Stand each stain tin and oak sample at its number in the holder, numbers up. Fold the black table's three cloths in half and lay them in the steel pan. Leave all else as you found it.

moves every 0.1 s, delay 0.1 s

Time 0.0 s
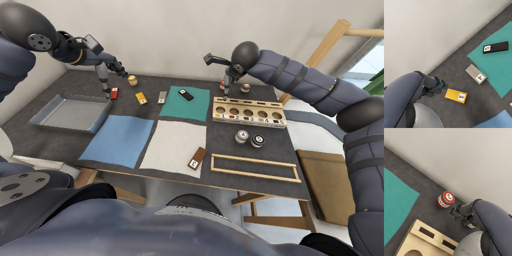C556 R538594369500600500520500598096t515488623i521606624m504606625r487607622l472604602e599556298 L433572349500600500480500402096t515512623i521394624m504394625r487393622l472396602e369557281 E511556

hold
E509500
E532501
E564503
E597504
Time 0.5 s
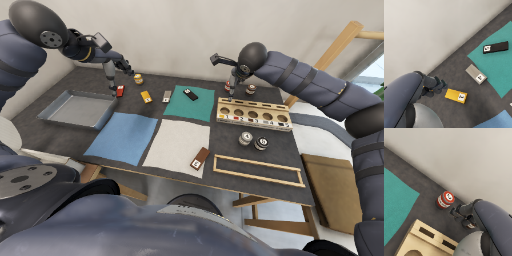C556 R553594364500600500531500595096t515488623i521606624m504606625r487607622l472604602e605556286 L447572355500600500469500405096t515512623i521394624m504394625r487393622l472396602e375557296 E518556

E623505
E637506
E637506
E623505
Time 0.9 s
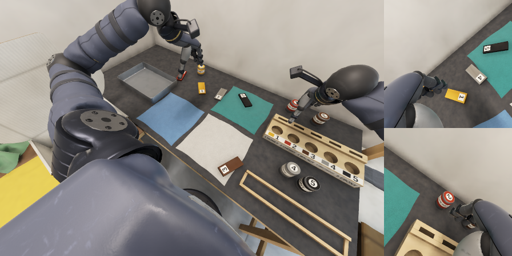C557 R613593316500600500577500564096t515488623i521606624m504606625r487607622l472604602e617556222 L519571365500600500423500436096t515512623i521394624m504394625r487393622l472396602e426556353 E550557

E597504
E561502
hold
hold
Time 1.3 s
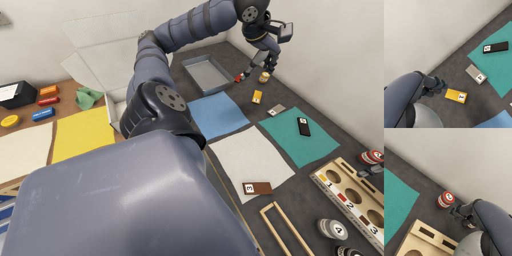C558 R634593274500600500594500535096t515488623i521606624m504606625r487607622l472604602e606555184 L561571352500600500406500465096t515512623i521394624m504394625r487393622l472396602e469556370 E569558

hold
hold
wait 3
E488499
E464496
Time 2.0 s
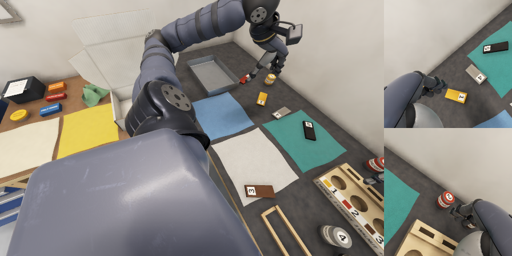C558 R634593274500600500594500535096t515488623i521606624m504606625r487607622l472604602e606555184 L561571351500600500406500465096t515512623i521394624m504394625r487393622l472396602e470556370 E569558

E431492
E399488
E374485
E360483
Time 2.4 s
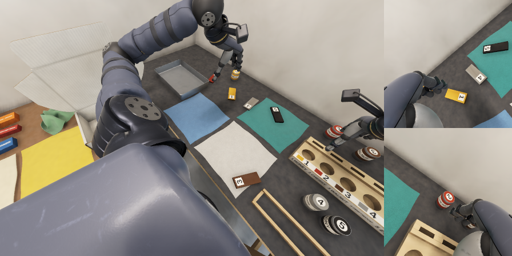C555 R610594320500600500574500567096t515488623i521606624m504606625r487607622l472604602e617556226 L514572365500600500426500433096t515512623i521394624m504394625r487393622l472396602e422557350 E548555

E357482
E367483
E388486
E420490
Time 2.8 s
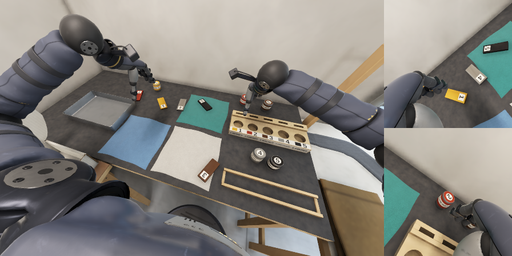C551 R544595366500600500525500597096t515488623i521606624m504606625r487607622l472604602e602557292 L439573350500600500475500403096t515512623i521394624m504394625r487393622l472396602e371558286 E514551

E454494
hold
hold
hold
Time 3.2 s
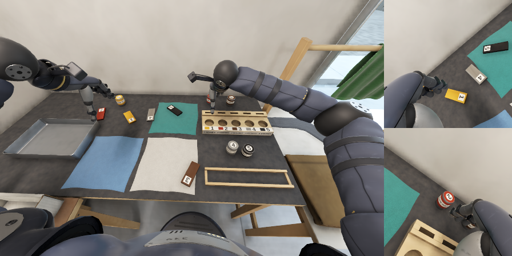C550 R523596371500600500509500600096t515488623i521606624m504606625r487607622l472604602e591558307 L421573339500600500491500400096t515512623i521394624m504394625r487393622l472396602e364559265 E505550

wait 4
Li499500500m500510500r500504501
Li497500500m500534493r500524499l501512505
Li495500500m501555471r501558481l505543504
Li495500500m502549457r502560455l507563481
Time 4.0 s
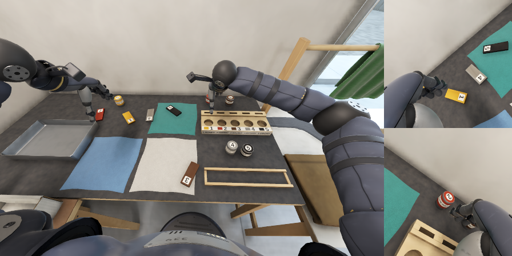C550 R522596371500600500509500600096t515488623i521606624m504606625r487607622l472604602e591558307 L421573339500600500491500400091t515512623i519394624m504417622r487409622l473403606e364559265 E505550

Lm502527461r502539451l505550456
Lm501508479r502511467l503523458
Lm500502493
Lm500501495l500499491
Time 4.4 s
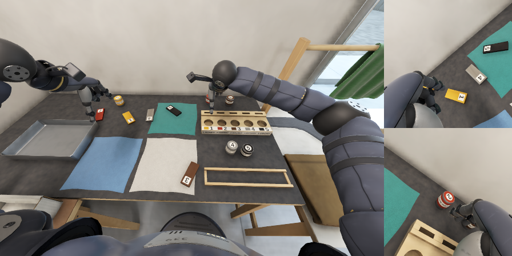C550 R522596371500600500509500600096t515488623i521606624m504606625r487607622l472604602e591558307 L421573339500600500491500400072t515512623i515395624m506456579r490460572l478462566e364559265 E505550

Lr500500498l500499496
Lr500500496l500499497
hold
hold
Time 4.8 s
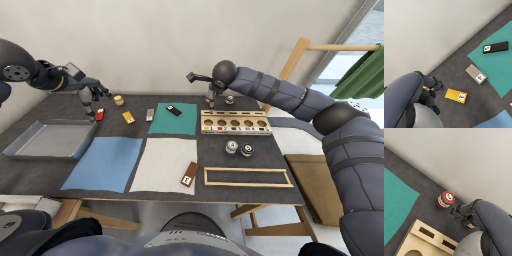C550 R522596371500600500509500600096t515488623i521606624m504606625r487607622l472604602e591558307 L421573339500600500491500400072t515512623i515395624m506457575r490460568l479461560e364559265 E505550

Ri499500500m500496500
Ri497500500m500476497r500484501l500495502
Ri496500500m501449480r500456492l502471507
Ri495500500m502445456r502438465l506442491
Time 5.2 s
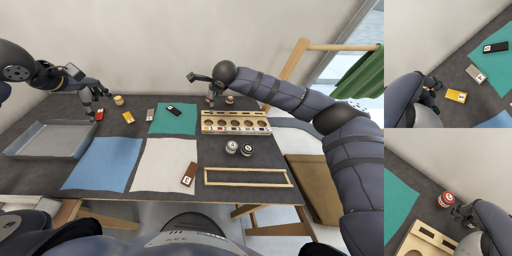C550 R522596371500600500509500600095t515488623i519606624m504591624r487597623l472601604e591558307 L421573339500600500491500400072t515512623i515395624m506457575r490460567l479461560e364559265 E505550

Rm502465456r503452448l507441463
Rm501487473r502478457l505467455
Rl501493466
Rm500499495r500500495l500500489
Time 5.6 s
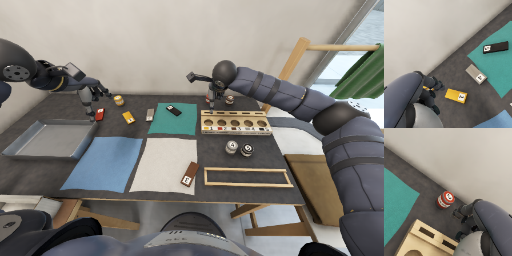C550 R522596371500600500509500600072t515488623i515605624m506544579r490540572l479538568e591558307 L421573339500600500491500400072t515512623i515395624m506457575r490460567l479461560e364559265 E505550

Rr500500498l501500498
Rr500500498l500500498
Rr500500498l500500498
Rr500500498l500500498
hold
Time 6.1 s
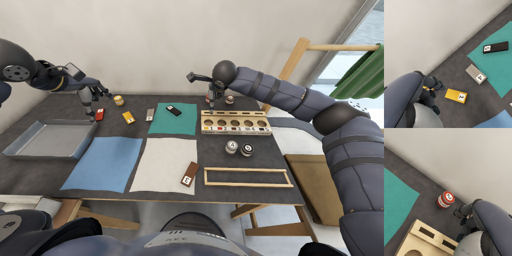C550 R522596371500600500509500600072t515488623i515605624m506544574r490540567l479539560e591558307 L421573339500600500491500400072t515512623i515395624m506457575r490460567l479461560e364559265 E505550

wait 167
R498502493501497499500t500501500i500499500 L500503503501502501500t500499500i500501500
R495504486501494498500t500502501i500498501 L499508506501504502500t500498501i500502501
R492506480501491497500 L498512509501506503500
R490506475502489496500t500503501i500497501 L498514511502508504500t500497501i500503501
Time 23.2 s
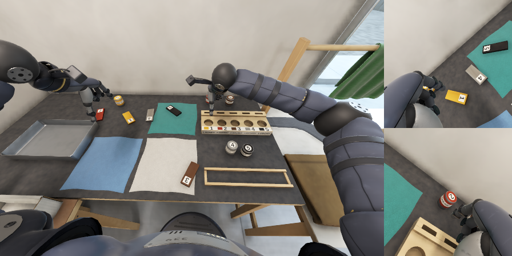C550 R521597367502600501503499600070t515489623i515604624m506544574r490540567l479539560e592558306 L420576341498600501487501401070t515511623i515396624m506457575r490460567l479461560e364559265 E505550

R488508470503487496500t500503501 L498516514503509504500t500497501
R487509467503486495500t500504501i500497501 L497518515503509504500t500496501i500503501
R487509466502486495500t500505501i500495501r500501499l500500499 L497519515503510505500t500495501i500505501m500500499
R487509466502486495500t500511502i500489502m500500498r500501498l500501498 L497519515503510505500t500489502i500511502m500500498r500499498l500500498
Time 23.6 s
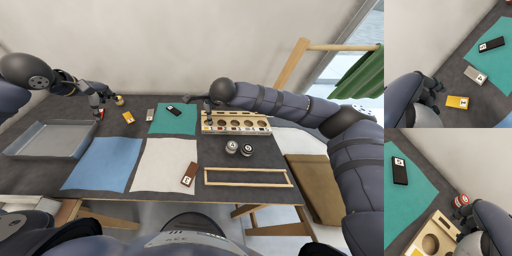C550 R516600354508599507483495598064t515493625i515601625m506544574r490540567l479539560e595559305 L419583347492600505473503404064t515507625i515399625m506457575r490460567l479461560e365561265 E505550

R487510466502485495500t500502500i500497500m501500500r500500499l501500500 L498519515503510505500t500498500i500503500m500499500r500500499l501500500
R487510466502485495500t500510501i500491501m500500498r500500498l501500499 L498519515503510505500t500490501i500509501m500500498r500499498l500500498
R487510466502485495500t500497499i500502499m500500501r500500501l500500501 L497519515503510505500t500503499i500498499m500500501r500500501l500500501
R487509466503485495500t500501500i500498500 L497519515503510505500t500498500i500503500r499500500
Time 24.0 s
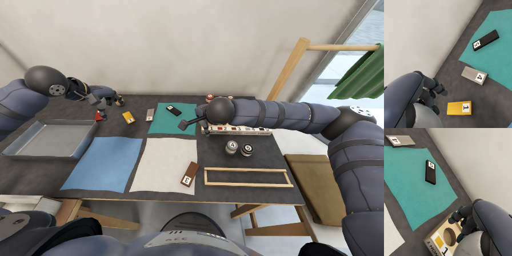C550 R510604339514598513461493592051t515501626i515591627m506544573r490540565l479539559e594560305 L418591354485598511458504409051t515499626i515408627m506456573r490460565l479461559e366565267 E505550

R487509465503485495500t500511500i500488500m500500499r500500499l500500499 L497518515503510505500t500488500i500513500m500500498r500500498l500500499
R487510465502486495500t500500499i500498499m500500501r500500501l501500500 L497519515503510504500t500499499i500502499m500500501r500500501l501500500
R487510466502486495500t500499499e490506505 L497519515503510505500t500501499m500500501r500500501
R487510466502485495500t500497499i500504499m500500501r500500501l500500501e488506505 L497519515503510505500t500502499i500498499l500500501
